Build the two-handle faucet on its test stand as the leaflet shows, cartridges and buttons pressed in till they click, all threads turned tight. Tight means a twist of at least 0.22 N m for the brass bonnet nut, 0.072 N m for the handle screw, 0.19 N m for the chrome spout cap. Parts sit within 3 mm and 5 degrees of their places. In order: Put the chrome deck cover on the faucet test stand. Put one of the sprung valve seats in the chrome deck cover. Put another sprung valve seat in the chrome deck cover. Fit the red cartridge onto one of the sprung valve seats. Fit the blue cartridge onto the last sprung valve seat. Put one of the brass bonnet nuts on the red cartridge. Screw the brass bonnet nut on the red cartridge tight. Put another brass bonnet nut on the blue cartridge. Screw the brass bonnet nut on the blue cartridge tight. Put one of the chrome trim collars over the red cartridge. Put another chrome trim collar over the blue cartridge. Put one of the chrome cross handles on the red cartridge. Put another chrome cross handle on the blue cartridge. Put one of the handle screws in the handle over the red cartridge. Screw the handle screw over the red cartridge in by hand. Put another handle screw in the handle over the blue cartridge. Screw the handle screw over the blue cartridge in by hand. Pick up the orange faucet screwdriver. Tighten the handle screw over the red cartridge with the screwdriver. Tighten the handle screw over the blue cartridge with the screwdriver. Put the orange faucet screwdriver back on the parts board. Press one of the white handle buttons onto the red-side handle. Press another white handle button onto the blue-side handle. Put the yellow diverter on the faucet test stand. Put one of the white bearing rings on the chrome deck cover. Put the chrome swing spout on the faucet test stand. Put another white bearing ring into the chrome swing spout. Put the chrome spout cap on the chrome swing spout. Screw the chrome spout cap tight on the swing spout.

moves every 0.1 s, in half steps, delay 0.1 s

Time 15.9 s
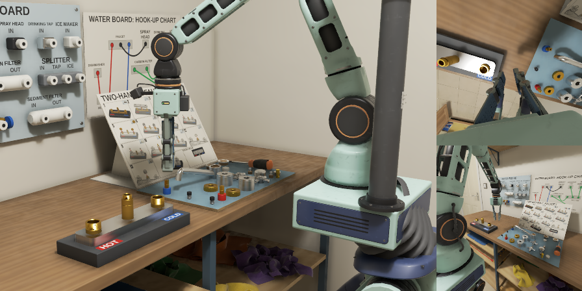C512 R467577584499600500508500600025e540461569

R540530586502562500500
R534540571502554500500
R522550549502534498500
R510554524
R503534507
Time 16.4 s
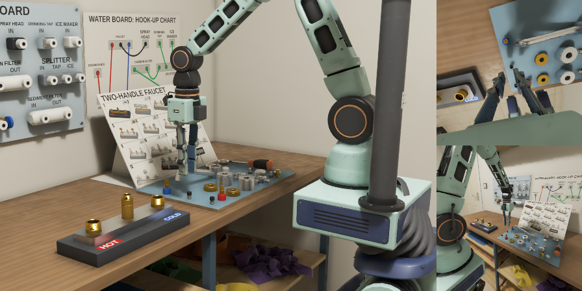C512 R476586604500600500555500583025e539463575

hold
R500500500500500502500
R500500500
R500500500500500500500
R500502500
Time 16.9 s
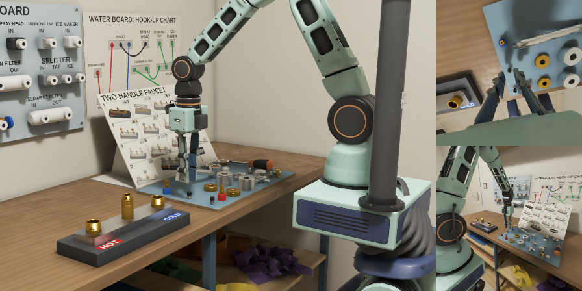C512 R476591605500600500556500583025e537464576

R500518500
R502534500500500498500
R502540498
R500534498
R500520500
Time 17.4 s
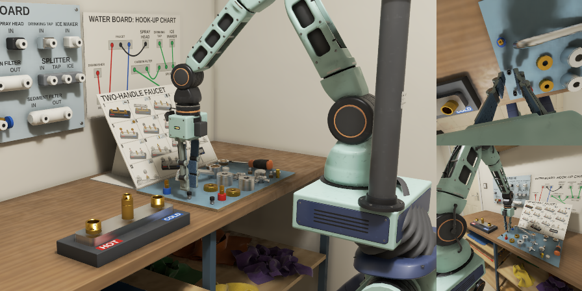C512 R477597605501600500556499583025e533466578

hold
R500500500
R500500500500500500475
hold
hold
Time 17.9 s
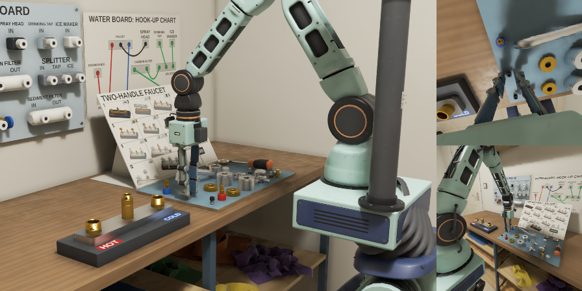C512 R477599605501600500556499583024e532467578

hold
hold
hold
hold
hold
R498476498
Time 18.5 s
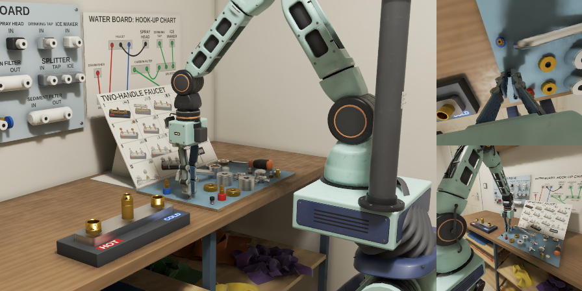C512 R477599605501600500556499583011e532467578

R495452491
R480444462
R465452433
R454460417
R452468412
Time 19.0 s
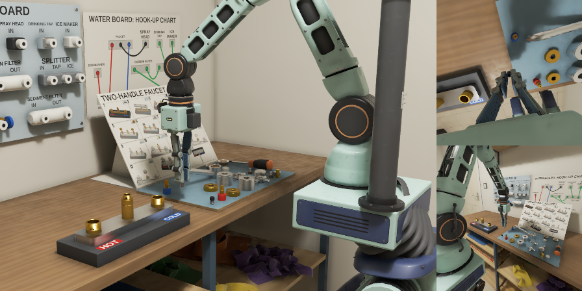C512 R471587595501600501556499583011e536464573

R452472406
R452472406
R450470406
R451470408498500502500
R451472408
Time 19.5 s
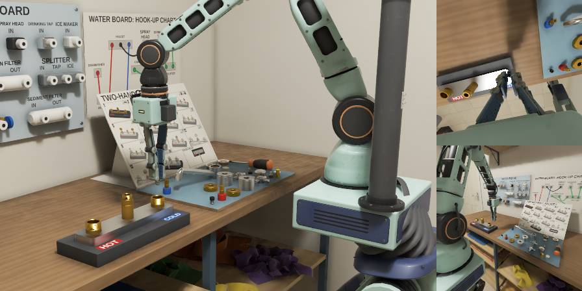C512 R458579570501600501556499583011e533464564

R451472410
R451472408
R451472408
R451472410
R451472410
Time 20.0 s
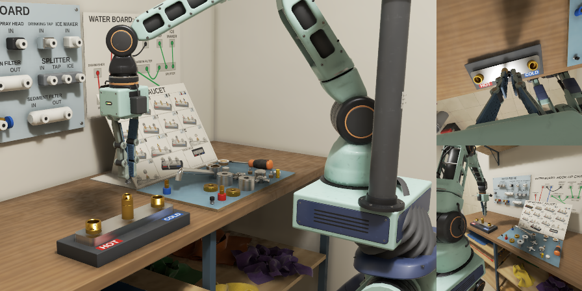C512 R444571545501600500556500583011e525468556

R451474408
R453486410
R459522422
R469560444
R483574471
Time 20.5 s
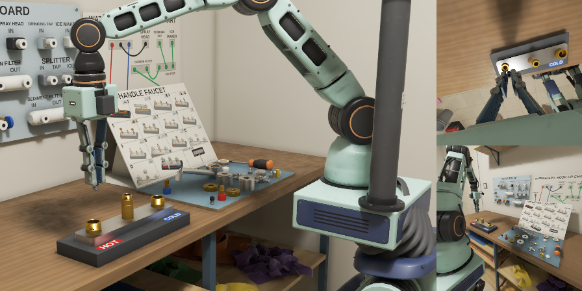C512 R432571522501600500556499583011e514477547

R495562491
R502536500
hold
R500500502
hold
